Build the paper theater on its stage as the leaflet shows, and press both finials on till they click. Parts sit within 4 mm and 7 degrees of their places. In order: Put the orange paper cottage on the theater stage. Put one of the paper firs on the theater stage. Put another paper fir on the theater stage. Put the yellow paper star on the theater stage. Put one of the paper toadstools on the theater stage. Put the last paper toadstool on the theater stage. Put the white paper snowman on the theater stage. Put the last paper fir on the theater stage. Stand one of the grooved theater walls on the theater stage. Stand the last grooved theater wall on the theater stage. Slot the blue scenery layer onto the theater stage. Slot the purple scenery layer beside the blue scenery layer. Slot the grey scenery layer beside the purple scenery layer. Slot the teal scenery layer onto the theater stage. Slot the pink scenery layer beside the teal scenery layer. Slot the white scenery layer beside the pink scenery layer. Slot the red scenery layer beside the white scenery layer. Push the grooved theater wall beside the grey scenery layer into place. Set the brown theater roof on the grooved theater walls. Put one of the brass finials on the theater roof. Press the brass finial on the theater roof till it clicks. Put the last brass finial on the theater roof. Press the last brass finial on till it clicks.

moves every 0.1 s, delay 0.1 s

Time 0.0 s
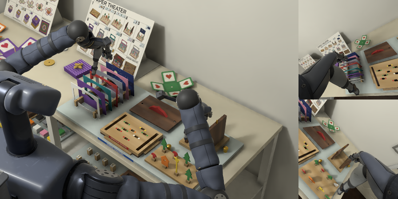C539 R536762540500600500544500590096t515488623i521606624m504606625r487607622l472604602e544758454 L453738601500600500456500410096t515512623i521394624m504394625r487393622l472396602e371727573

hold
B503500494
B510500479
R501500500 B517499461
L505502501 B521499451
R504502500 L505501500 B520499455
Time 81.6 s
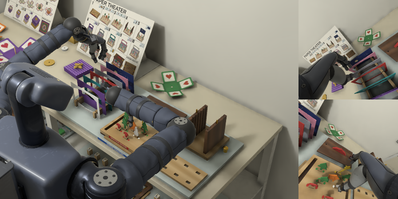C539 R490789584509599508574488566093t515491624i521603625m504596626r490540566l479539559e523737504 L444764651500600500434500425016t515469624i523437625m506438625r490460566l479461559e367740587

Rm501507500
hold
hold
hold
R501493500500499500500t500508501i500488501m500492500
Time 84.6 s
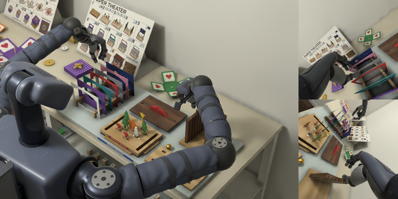C539 R538768580527592530437493577028t515525624i524568625m506569625r490540566l478539560e547726470 L444764651500600500434500425016t515469624i523437625m506438625r490460566l479461559e367739587

R511524499499489496500
R506529499500494498500
R502524499e500508501
R501516499e500505500
R501508500e500502501
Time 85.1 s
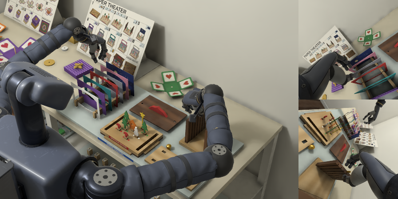C539 R543781580526591533425497566028t515525624i524568625m506569625r490540566l478539560e547734471 L444765651500600500434500425016t515469624i523437625m506438625r490460566l479461559e367739587

R500504500e500501501
Re500500499
hold
hold
hold
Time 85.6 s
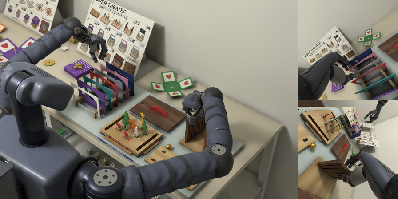C539 R543783580526591534425497566028t515525624i524568625m506569625r490540566l478539560e547734471 L444764651500600500434500425016t515469624i523437625m506438625r490460566l479461559e367739587

R502500499
R504500498499499500500t500504500i500496500m500496500
Rt500505500m500495500
R500500499500500500500i500496500m500495500
Rt500504500i500495500m500495500
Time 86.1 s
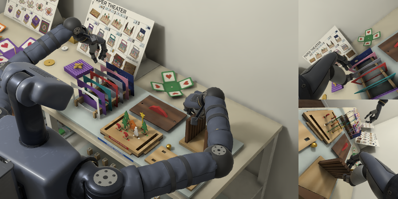C539 R544783579526591533424498565022t515528624i524565625m506565625r490540566l478539560e547735471 L444765651500600500434500425016t515469624i523437625m506438625r490460566l479461559e367740587

R500500500t500503500m500495500
Rt500503500i500495500m500495500
Rt500504500i500495500m500495500
Ri500495500m500495500
Rt500499500i500495500m500499500
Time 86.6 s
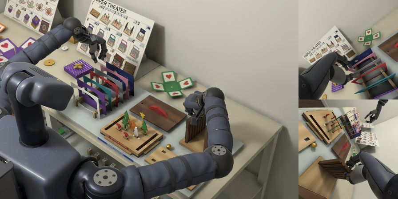C539 R544783579526591533424498565010t515533624i524558626m506558626r490540566l478539560e547735471 L444764651500600500434500425016t515469624i523437625m506438625r490460566l479461559e367740587

Rt500503499i500499499m500498499
Rt500509497i499498498m500497498r500500498l501501498
Rt501515496i499496498m500495497r500500497
R500499500m499494497l501500497
R500492500i499494498r500500497l500500497
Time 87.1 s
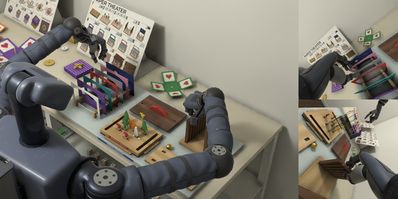C539 R544783579526591533424498565008t515534624i524557625m507557625r490540564l479540558e547735471 L444765651500600500434500425016t515469624i523437625m506438625r490460566l479461559e367740587

R499482500t501511496r500500497
R496467500r500500497l500500498
R491457501r500500497l501501498
R479456504
R467461507500500499500r500501497l500501498e496477506
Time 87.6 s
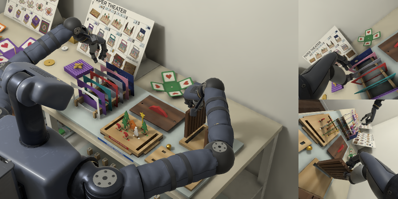C539 R541768580526591533424498566007t515534624i524557625m506557625r490540559l479540554e546727472 L444764651500600500434500425016t515469624i523437625m506438625r490460566l479461559e367740587

R459469509e494477509
R454476510501500500500e493481511
R451484510501500500500r499501499l500501498e491484515
R450487510e489484517
R449490510501500499500
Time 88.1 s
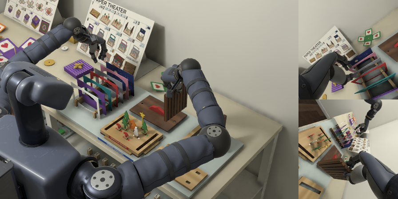C539 R520755584527590534424498565007t515534624i524557625m506556625r490541557l479541552e543718477 L444765651500600500434500425016t515469624i523437625m506438625r490460566l479461559e367739587

R448490510r500502499
R448492510
R449493510e481485522
R449496510501500500500e479486523
R449499510e477488524
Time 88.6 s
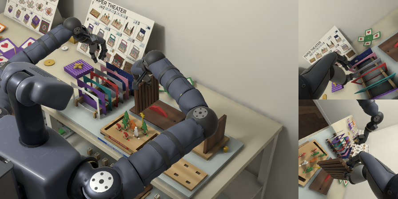C539 R489750590528590535425498566007t515534624i524557625m506556625r490543556l478542551e532709491 L444764651500600500434500425016t515469624i523437625m506438625r490460566l479461559e367739587

R450507510501499499500
R453516509
R461529507501500500500
R470538506
R481539503501500500500e489514513
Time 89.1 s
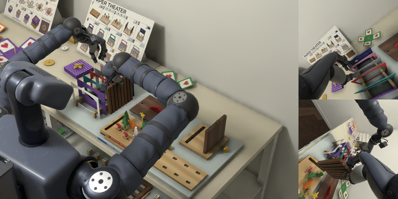C539 R467757595529589536424498565007t515534624i524557625m506556625r490543556l478542551e522709501 L444765651500600500434500425016t515469624i523437625m506438625r490460566l479461559e367739587

R491535501
R497525500
R499516499
R500509499
R500504500
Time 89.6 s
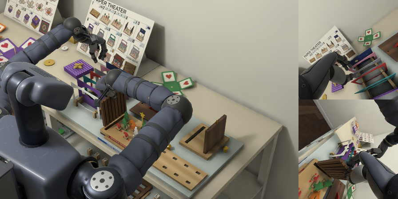C539 R461774596529589537424498565007t515534624i524557625m506556625r490543556l478542551e519716506 L444764651500600500434500425016t515469624i523437625m506438625r490460566l479461559e367740587

R500501500
hold
hold
hold
hold
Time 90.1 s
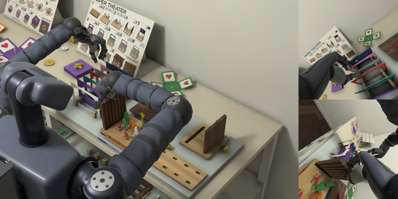C539 R461775596529589537424498565007t515534624i524557625m506556625r490543556l478542551e519717506 L444765651500600500434500425016t515469624i523437625m506438625r490460566l479461559e367740587

hold
R502500499500498500500
R504501499500497500500
R503503499
R501505499
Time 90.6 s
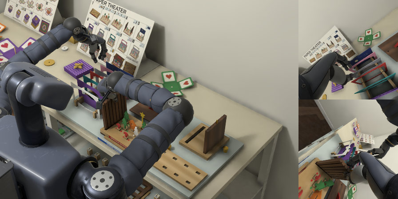C539 R462776596528588537422498563007t515534624i524557625m506556625r490543556l478542551e520718505 L444765651500600500434500425016t515469624i523437625m506438625r490460566l479461559e367740587

R500506499
R499504498
R499503498
R500503500499500500500
R501504501498500501500
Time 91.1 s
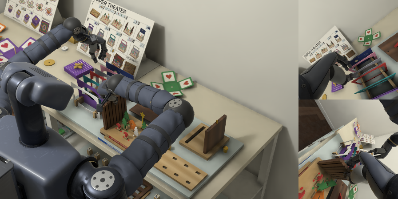C539 R462778595528589537423498563007t515534624i524557625m506556625r490543556l478542551e520719505 L444764651500600500434500425016t515469624i523437625m506438625r490460566l479461559e367740587

R502504502498500501500
R502504502498500502500
R502504502
R502503502499500501500
hold
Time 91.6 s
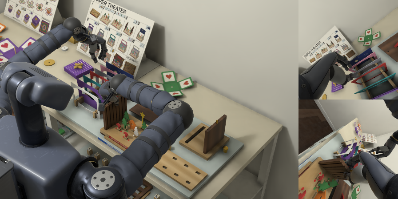C539 R463781597525591534423498563007t515534624i524557625m506556625r490543556l478542551e520721506 L444765651500600500434500425016t515469624i523437625m506438625r490460566l479461559e367740587

hold
Rt500510497m500495498
R500500499t500505499i499497499m500498499
Rt500499500i500501500m500501500
Rt500498500i500502500m500502500
Rt500497500i500503500m500503500
Rt500497500i500504500m500504500
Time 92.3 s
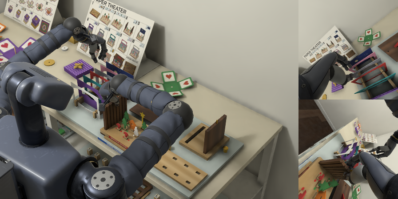C539 R463781597525591534423498563011t515532624i524559625m506558625r490543556l478542551e520722506 L444764651500600500434500425016t515469624i523437625m506438625r490460566l479461559e367740587

Rt500493500i500509500m500509500r500499502l500499501
Rt500495500m500508500r500498506l500498505
R500500500r500499504l500498504
R500499500r500497504l500500504
R500491500r500498504l501499504e500493499
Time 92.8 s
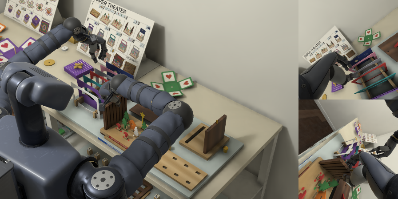C539 R463781597525591534423498563026t515526624i524568625m506567625r490541560l478540554e520722506 L444765651500600500434500425016t515469624i523437625m506438625r490460566l479461559e367740587

R500481500l501499504e500487498
R502469499e501483496
R505461497r500500502l500500502e504480492
R518463493r500501501e512484486
R533470488r500501501e521488478
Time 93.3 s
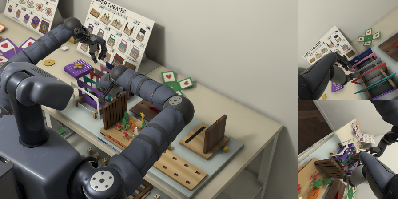C539 R465766596525591534423498563027t515526624i524568625m506568625r490539565l479539559e522713502 L444765651500600500434500425016t515469624i523437625m506438625r490460566l479461559e367739587

R545480484
R549487482
R551494482500501500500
R552497482e525506468
R552499481e522505468
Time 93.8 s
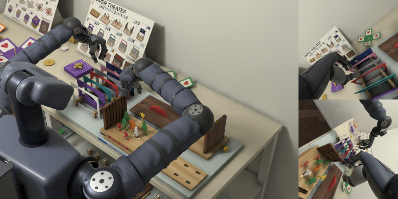C539 R490758587526590534423498564027t515526624i524568625m506568625r490540566l478539560e537714486 L444765651500600500434500425016t515469624i523437625m506438625r490460566l479461559e367739587

R551499481
R552500481499501500500
R552500482
R552500482e512507474
R552500482
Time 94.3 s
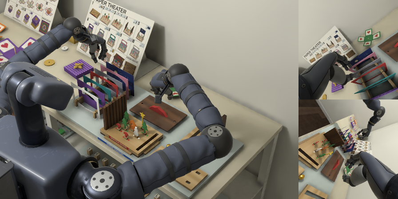C539 R515758578526591534424498564027t515526624i524568625m506568625r490540566l478539560e545718473 L444764651500600500434500425016t515469624i523437625m506438625r490460566l479461559e367739587

R552501481500501500500
R551504481
R551508482e505508482
R549514483
R543524485500501500500
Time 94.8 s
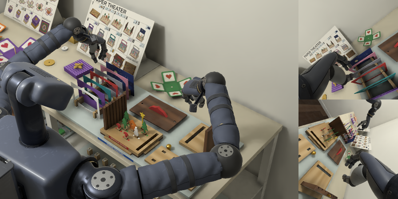C539 R544760568526591533424498565027t515526624i524568625m506568625r490540566l478539560e550723460 L444765651500600500434500425016t515469624i523437625m506438625r490460566l479461559e367740587

R535534487
R522539492
R510538497
R502528500e500508500
R500517500e500502501
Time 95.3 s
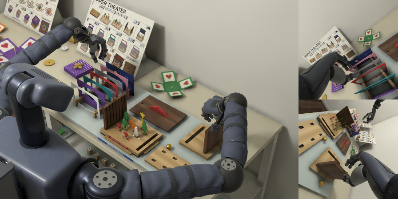C539 R560777562526591533425497566027t515526624i524568625m506568625r490540566l478539560e551733456 L444764651500600500434500425016t515469624i523437625m506438625r490460566l479461559e367740587

R499508500e500501500
R499504499e500502500
Re500503500
hold
R500500500
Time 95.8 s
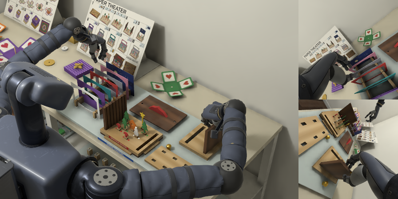C539 R560782562526591533425498566027t515526624i524568625m506568625r490540566l478539560e551734456 L444764651500600500434500425016t515469624i523437625m506438625r490460566l479461559e367739587

hold
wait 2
R500500501
Rt500503500i500497500m500496500
R499500501t500504500i500496500m500495500
Rt500504500i500496500m500495500
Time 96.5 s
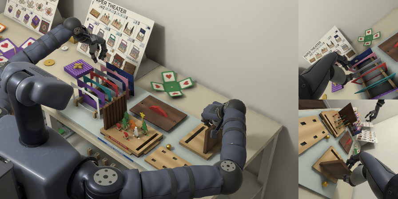C539 R560782563526591533425498566024t515527624i524566625m506566625r490540566l478539560e551734456 L444765651500600500434500425016t515469624i523437625m506438625r490460566l479461559e367739587

Rt500504500i500496500m500495500
Rt500503500i500496500m500495500
Rt500503500i500496500m500495500
Rt500503500i500496500m500495500
Rt500504500i500496500m500495500
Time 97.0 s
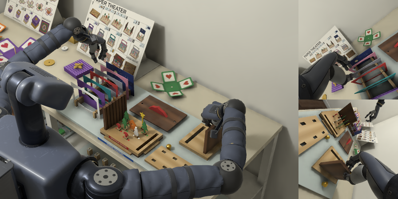C539 R559782563526591533425498566011t515532624i524560625m506558626r490540566l478539560e551734457 L444764651500600500434500425016t515469624i523437625m506438625r490460566l479461559e367739587

Rt500499500i500495500m500499500
Ri500495500m500500499
Rt500502500i500498500m500498499
Rt500508498i499499499m500496498l500500499
Rt501514496i499498498m500494498r500500497l501500497
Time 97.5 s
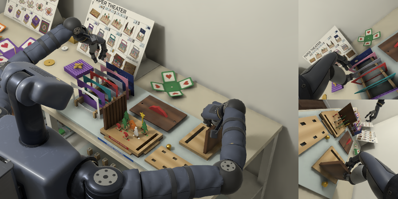C539 R559782563526591533425498566010t515531625i524556626m506556625r490540566l478539560e551734457 L444764651500600500434500425016t515469624i523437625m506438625r490460566l479461559e367739587

Rt501515495i499495498m500493497
R500499500t501514496r500500497l501501497
R500493500t501513496r500500497l501501497
R499483500
R496469500500500499500m499492497r500500497l500500498
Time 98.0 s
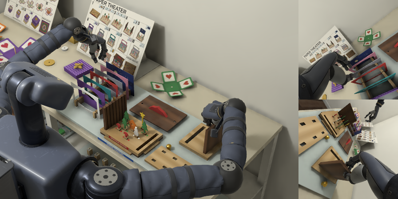C539 R560781563526591533425498566007t515534624i524556625m507556625r490540561l479540555e551734457 L444765651500600500434500425016t515469624i523437625m506438625r490460566l479461559e367739587

R490460500
R477462500r500501497l500500498e500479496
R464471501501500500500
R455483502
R451492502501500499500r499501498l500501499
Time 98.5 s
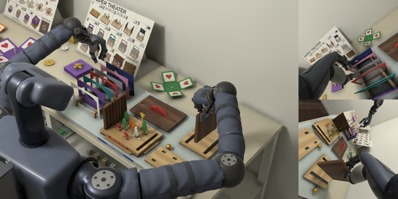C539 R545763563527590534425498566007t516534624i524557625m506556626r490541558l479540553e551725455 L444764651500600500434500425016t515469624i523437625m506438625r490460566l479461559e367740587

R449498502
R448499502e498489506
R448500502501500500500r500502499l500501499e497488510
R448500502e496488513
R448501501501499499500e495492517
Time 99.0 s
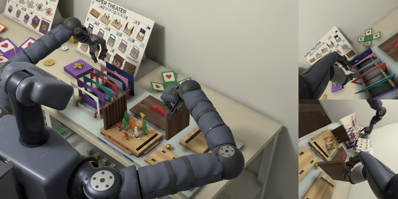C539 R520762564528589535425498566007t516534624i524557625m506556626r490543556l478542551e550720457 L444764651500600500434500425016t515469624i523437625m506438625r490460566l479461559e367739587

R450501502e494492519
R454507501
R460512501501500500500
R474519501
R488523500
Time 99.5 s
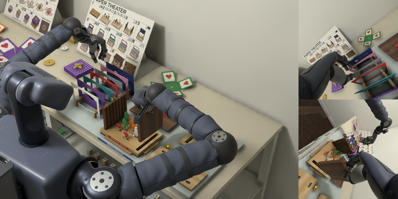C539 R495766565529588537424498565007t516534624i524557625m506556626r490543556l478542551e547717468 L444765651500600500434500425016t515469624i523437625m506438625r490460566l479461559e367739587

R496520499
R499513500
R500507500
R500503500
R500502499
